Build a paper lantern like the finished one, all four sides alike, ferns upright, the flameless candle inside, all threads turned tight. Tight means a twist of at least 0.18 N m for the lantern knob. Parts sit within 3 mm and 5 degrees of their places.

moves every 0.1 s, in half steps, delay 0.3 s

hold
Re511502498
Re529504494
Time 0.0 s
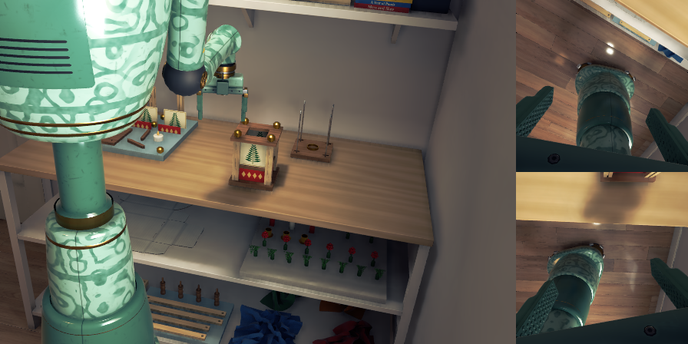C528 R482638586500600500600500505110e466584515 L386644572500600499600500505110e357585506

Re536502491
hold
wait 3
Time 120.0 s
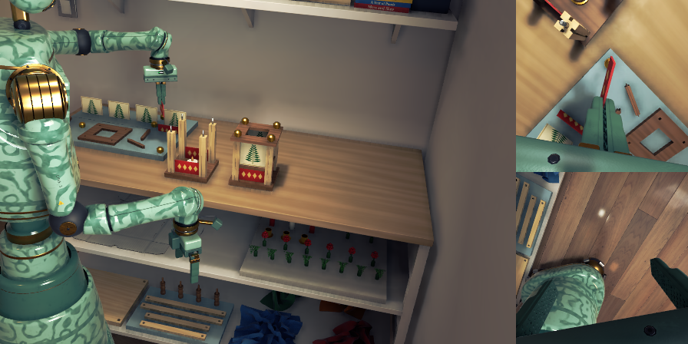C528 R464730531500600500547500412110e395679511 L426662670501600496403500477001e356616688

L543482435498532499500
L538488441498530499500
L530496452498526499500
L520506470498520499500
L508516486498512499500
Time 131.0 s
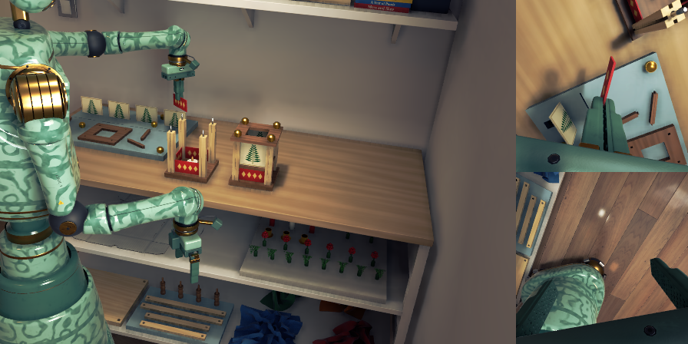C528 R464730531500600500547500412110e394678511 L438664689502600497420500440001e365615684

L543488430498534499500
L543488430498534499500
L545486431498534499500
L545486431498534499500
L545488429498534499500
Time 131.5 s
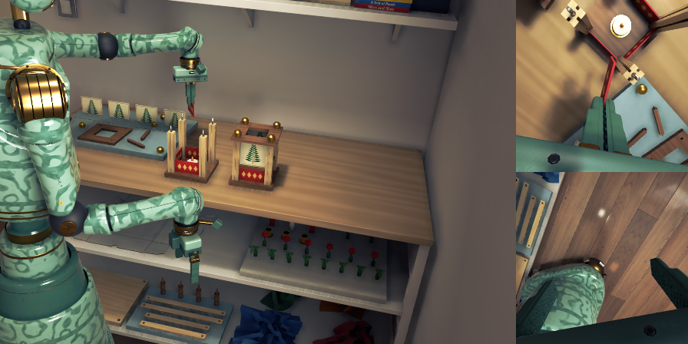C528 R464730531500600500547500412110e394678511 L452660668501600495404500473001e381615675

L543488430498534499500
L539492439498530499500
L531498454498526499500
L520510470501520498500
L508518486501512498500
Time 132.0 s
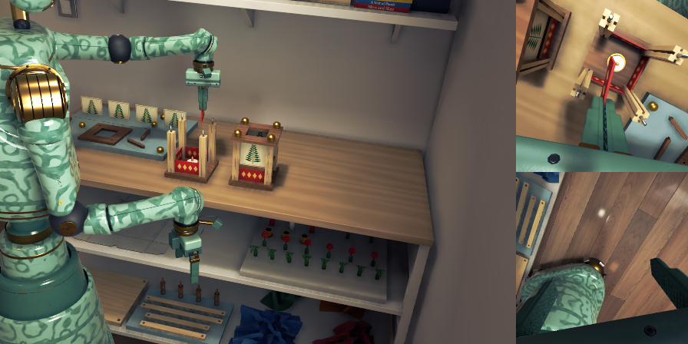C528 R464730531500600500547500412110e394678511 L465657649499600493400500506001e395613661

L501514496498506499500
hold
hold
hold
L498504499
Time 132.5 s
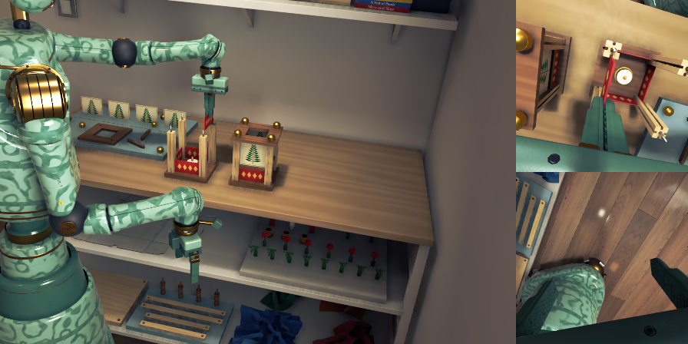C528 R464730531499600500547500412110e394678511 L469660643499600492402500519001e398614656

L497510498
L496512499
L497510500
L500508503
L500506503
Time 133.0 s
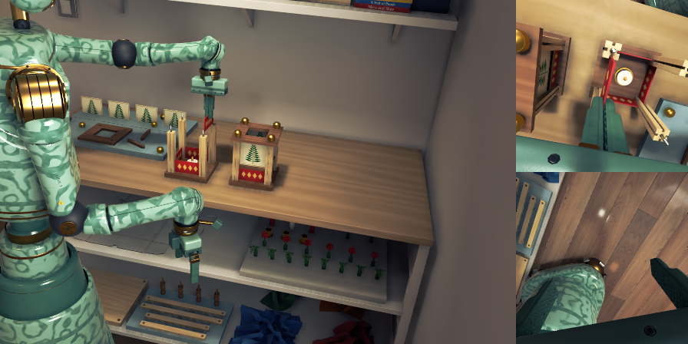C528 R464730531499600500547500412110e394678511 L468662643499600492402501519001e397615657

L500508500
L500510500
hold
hold
hold
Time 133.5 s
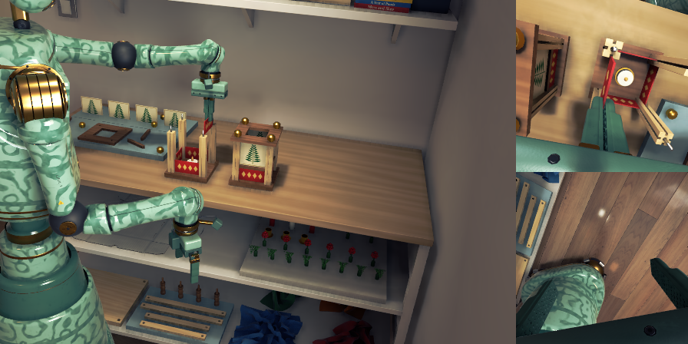C528 R464730531500600500547500412110e394678511 L468664643499600492402501519001e397617656

L498504499507500500500
L498512496512500501500
L500524497510500500500
L500534497507500500500
L500550497
L498566499
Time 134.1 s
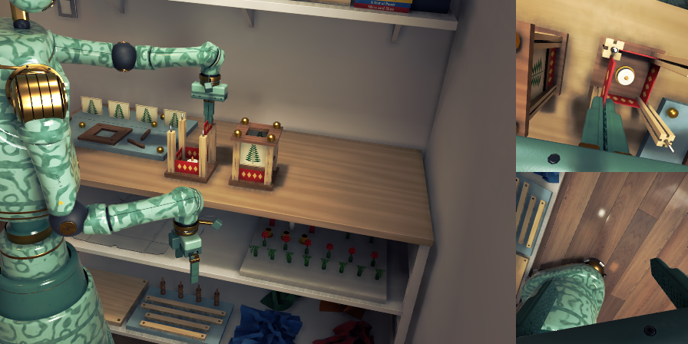C528 R464730531500600500547500412110e394678511 L468666643499600498402499519001e398618655

L498576499
L500576500
L500572500
L500564500
L500550500
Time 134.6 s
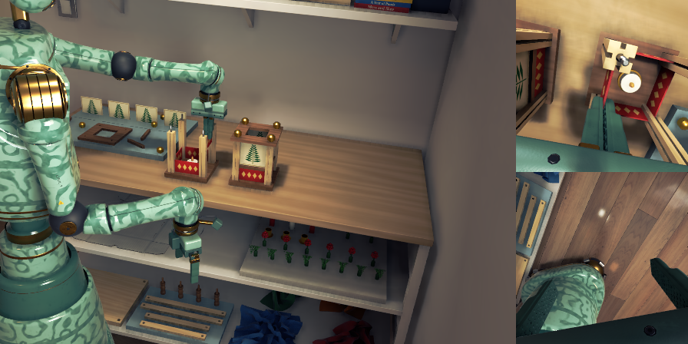C528 R464730531500600500547500412110e394678511 L468684643498600500402498519001e397627651

L498532499
L497520500
L500512500
L500506500
hold
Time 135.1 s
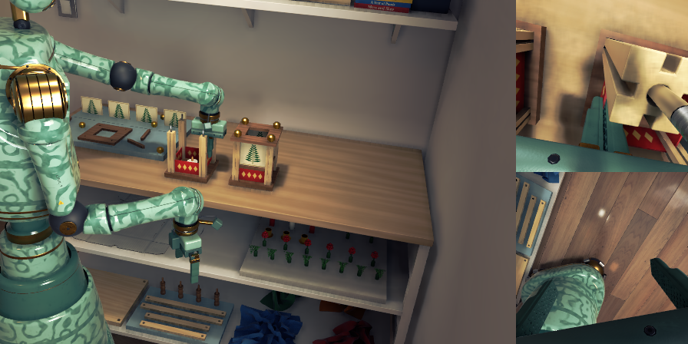C528 R464730531500600500547500412110e394678511 L468697643498600500402498519001e398631647

hold
hold
L500500500500500500529
hold
hold
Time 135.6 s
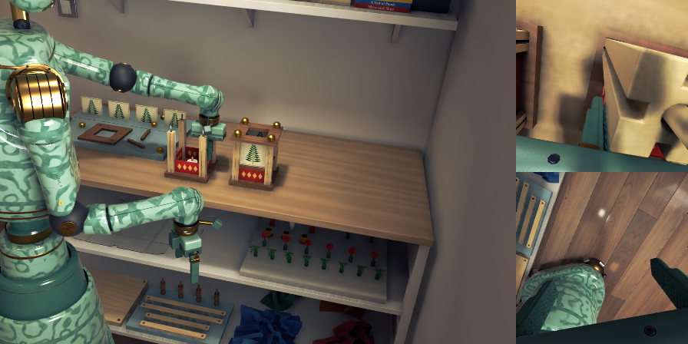C528 R464730531500600500547500412110e394678511 L468699643498600500402498519001e398631646

hold
L498488499
L498468499
L499446502
L499428502
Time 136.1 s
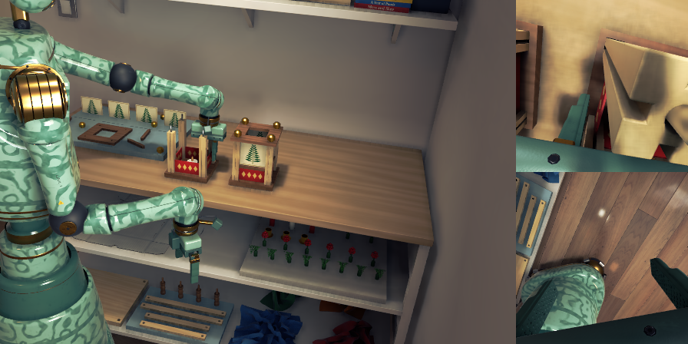C528 R464730531499600500547500412110e394678511 L468698643498600500402498519030e398631646

L497418500
L497412500500500500500e500460527
L491410506
L477410518
L461422533500498500500
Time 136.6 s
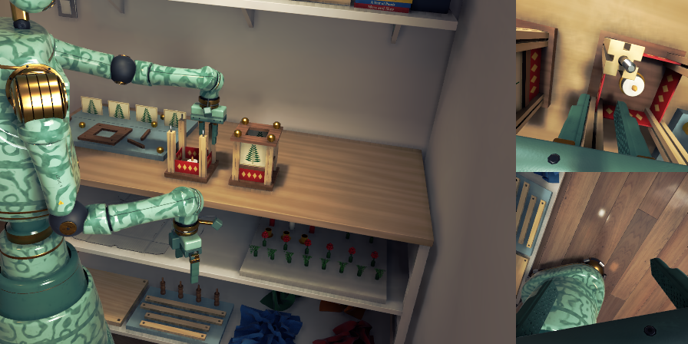C528 R464730531499600500547500412110e395678511 L468679643499600500402499519030e397624653

L444446550
L431470564499498502500
L423492568499498502500
L419506570499498502500
L420512573499498502500
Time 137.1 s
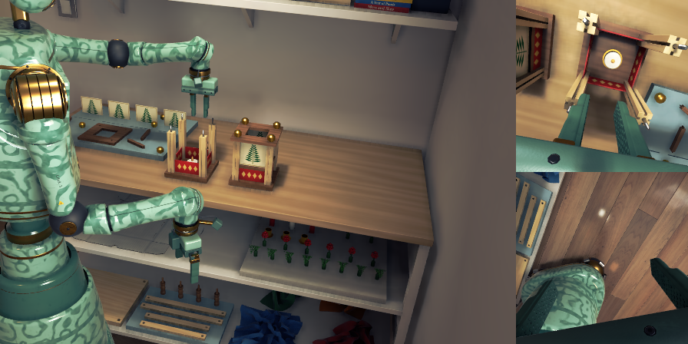C528 R464730531499600500547500412110e395678511 L456661653500600500402500518030e387617669

L421514571499498502500
L421512571500498500500
L421512571500498500500
L422512570
L423516568500498500500
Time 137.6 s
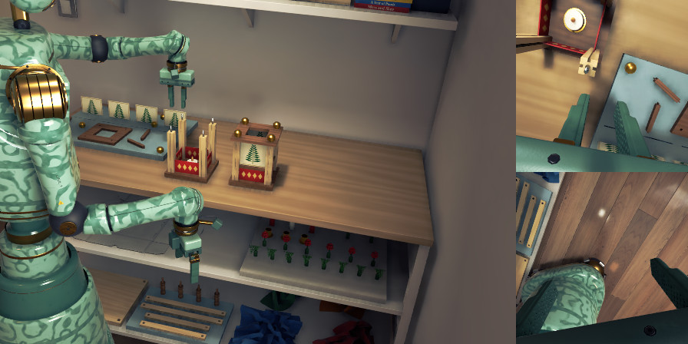C528 R464730531499600500547500412110e395678511 L434664673500600500401500516030e364619684

L426526568
L430540563500498500500
L435556559
L446570550502498501500
L459584539502496501500
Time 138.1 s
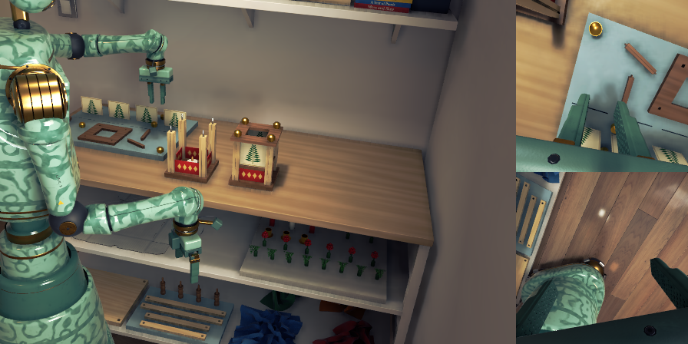C528 R464730531500600500547500412110e395678511 L415669690501600500401501515030e345620690

L471588526
L481586516
L491572509
L498550503
L497528500
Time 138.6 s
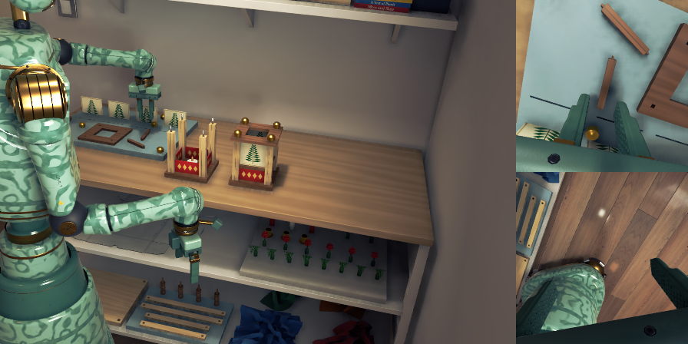C528 R464730531500600500547500412110e394678511 L403691701500600500401500512030e333625689

L498510499
hold
hold
L501512498499498502500
L501526498
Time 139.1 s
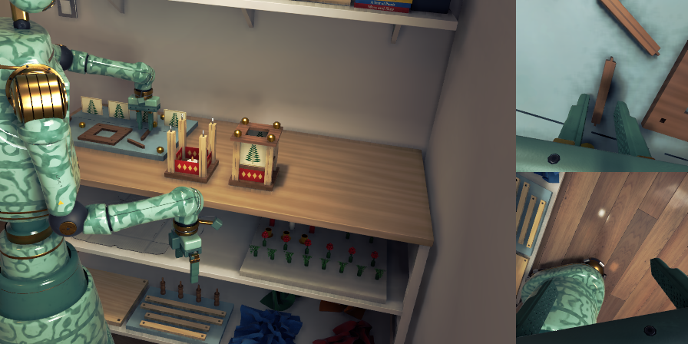C528 R464730531500600500547500412110e394678511 L402701702500600500401500513030e333630687

L500528500
L497520500
L500510497
hold
L500500500
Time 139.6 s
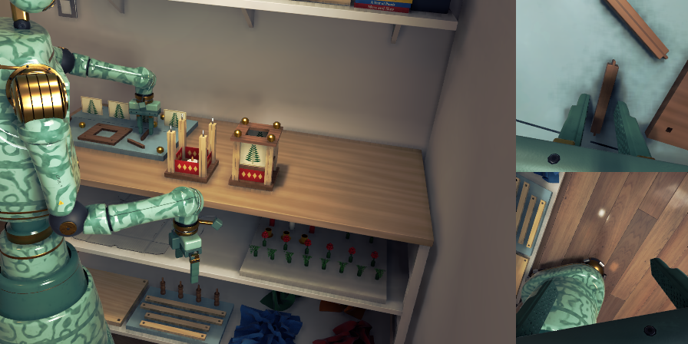C528 R464730531500600500547500412110e394678511 L402706702499600500401499512030e334633686

hold
L500498500500500500470
L500498500
hold
hold
L500496500
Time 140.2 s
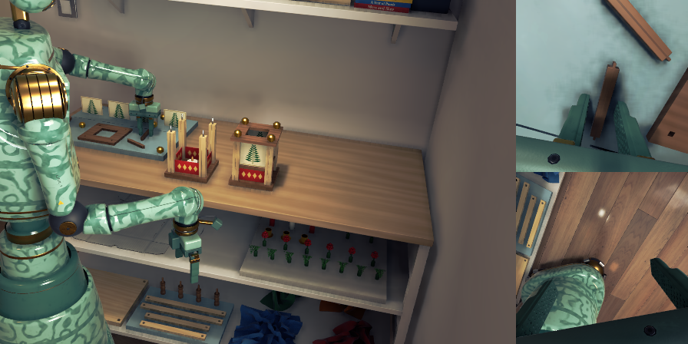C528 R464730531500600500547500412110e394678511 L402707701499600500401499512014e335633686

L500482497
L502462494
L512448479497502500500
L524442463
L539444447497502500500
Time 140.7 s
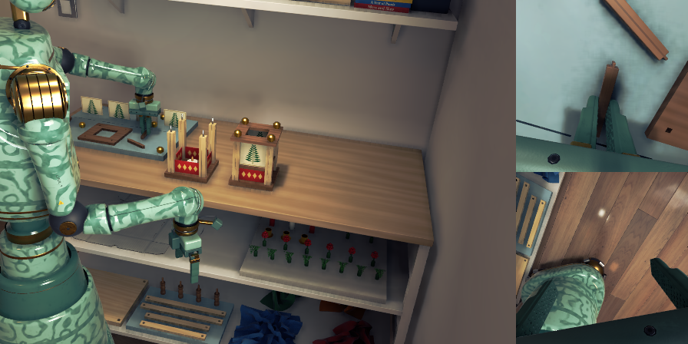C528 R464730531500600500547500412110e394678511 L403703701500600500401500512011e334631687

L547446432
L550446428497502500500
L549448429497504500500
L549448429
L549448429497502500500
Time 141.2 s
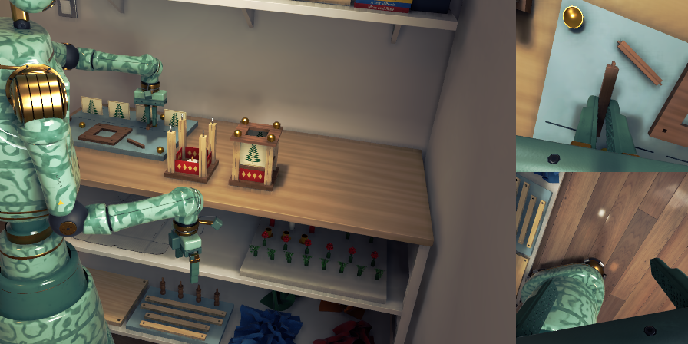C528 R464730531500600500547500412110e394678511 L413687686499600498401499514011e342628687

L549448429497502500500
L549448429497502500500
L549448429497504500500
L548448431
L545454434496502499500
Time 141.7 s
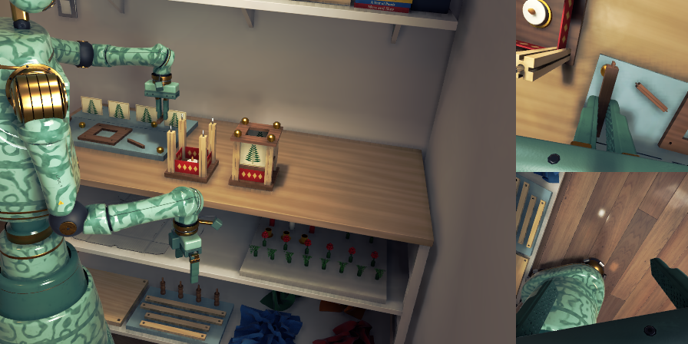C528 R464730531500600500547500412110e394678511 L428673667499600496401500516011e358624685

L541462441
L531484454498502499500
L522508466
L513522482498502499500
L505526494
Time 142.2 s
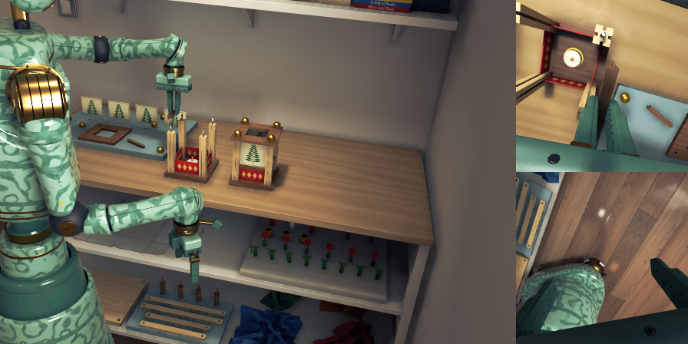C528 R464730531500600500547500412110e394678511 L439663650499600494402500518011e374619679

L500518497
hold
L500500500
hold
hold
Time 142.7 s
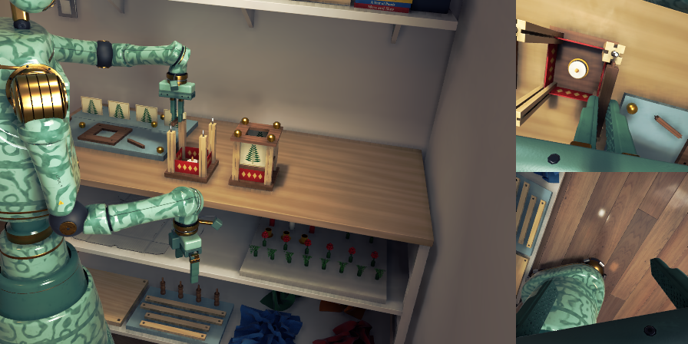C528 R464730531500600500547500412110e394678511 L441667647499600493402501519011e375622677

L498506499
L497512498
L498510499
L500508500
L500506503
L499506504
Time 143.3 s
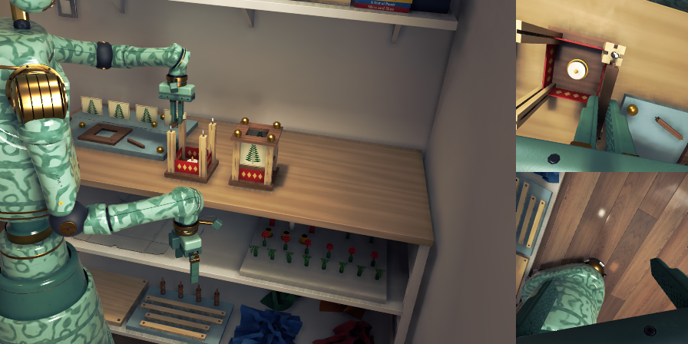C528 R464730531500600500547500412110e394678511 L441670647499600493402500519011e375623677

L500508503
L500510500
L498506499
hold
hold
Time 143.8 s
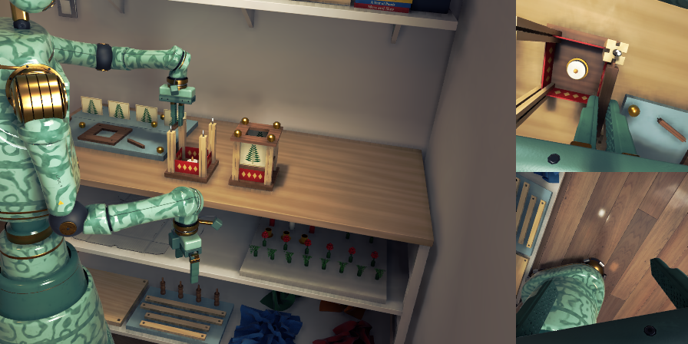C528 R464730531500600500547500412110e394678511 L441672648499600493402500519011e374625676

L498506499506500502500
L498516499512500501500
L500534500510500500500
L498552499e496538485
L498568499
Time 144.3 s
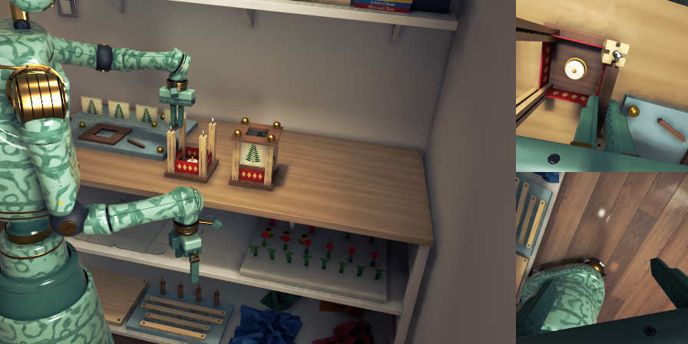C528 R464730531500600500547500412110e394678511 L441674648499600498402499519011e375625676

L500574500
L500562500
L498544499
L498526499
L500516500
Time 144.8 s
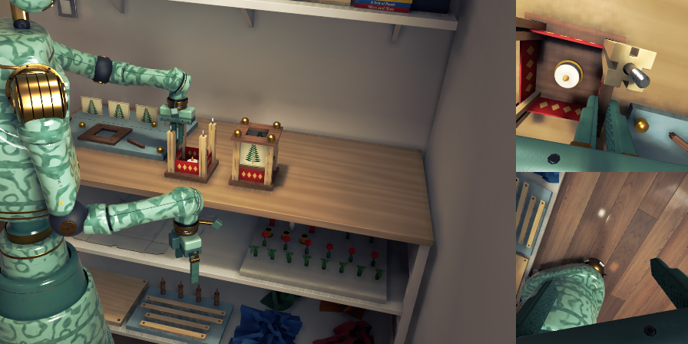C528 R464730531500600500547500412110e394678511 L441690648498600499402498519011e374634672

L500508500
hold
hold
L498500499500500500521
hold
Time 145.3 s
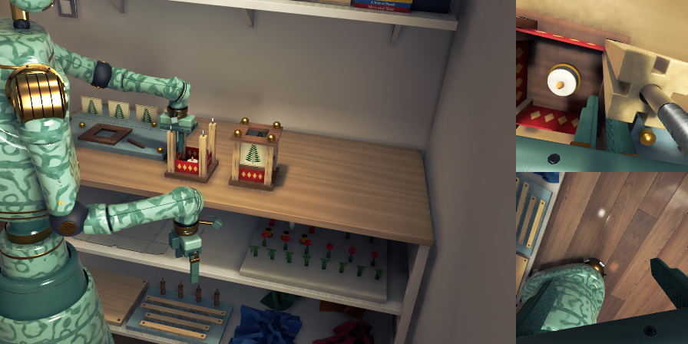C528 R464730531500600500547500412110e394678511 L441696648499600500402499519011e373638670

hold
hold
L500494500
L500478500
L500456500
L498434499
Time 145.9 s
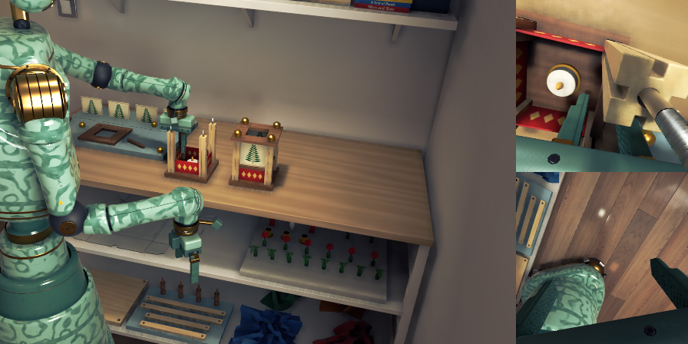C528 R464730531500600500547500412110e394678511 L441696648499600500402499519032e373638670

L497418500500498500500
L492416504500488500500
L485422511500478500500
L469442522499470502500
L454468533499464502500
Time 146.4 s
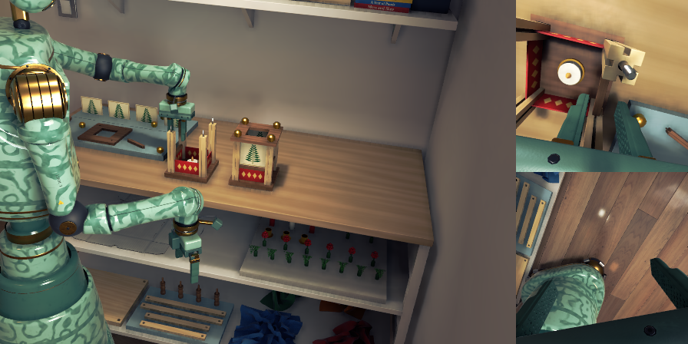C528 R464730531499600500547500412110e394678511 L441680648499600500402499517032e374628675

L441494544500464500500
L431508551500464500500
L427516553500462500500
L427518553499462502500
L428520554499464502500
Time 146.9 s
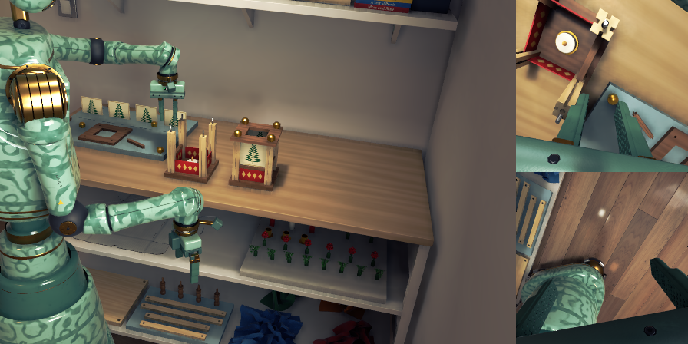C528 R464730531499600500547500412110e394678511 L431670655500600500400500490032e365621683

L431524551500464500500
L436530547500464500500
L441538544500464500500
L450552538500464500500
L458564531500464500500
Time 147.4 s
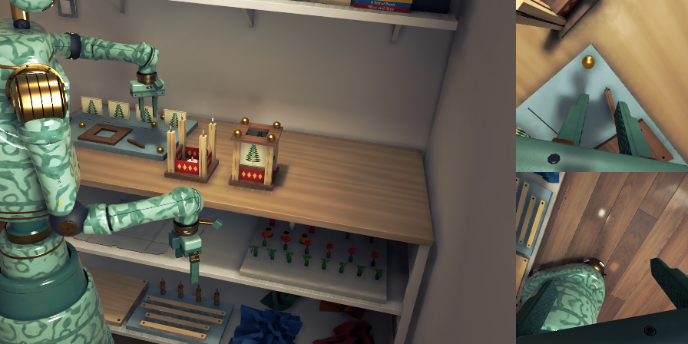C528 R464730531499600500547500412110e395678511 L409676671500600500412500452032e338619690

L469572522500466500500
L481574516500470500500
L491560509500478500500
L496542502501486498500
L498520499
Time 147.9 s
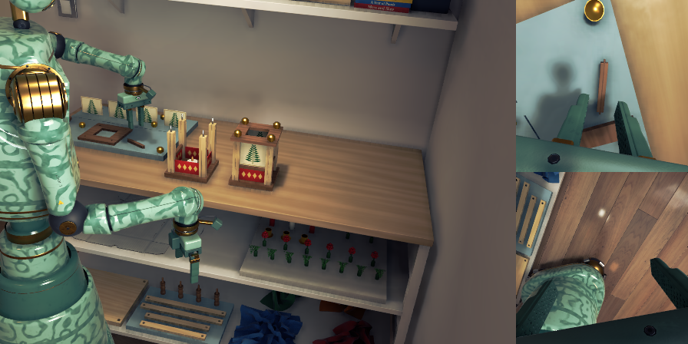C528 R464730531500600500547500412110e394678511 L398693680500600500433500426032e328622690

hold
L500500500
hold
L498502499
L497512500500500503500
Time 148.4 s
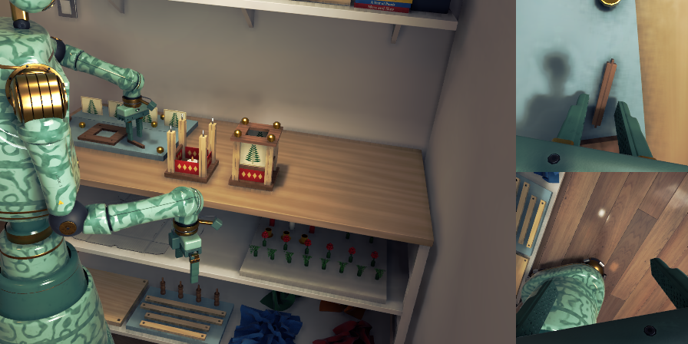C528 R464730531500600500547500412110e394678511 L397701680501600500440501420032e328625689

L496522499
L497526500500500503500
L498522499
L500512500
L500502500
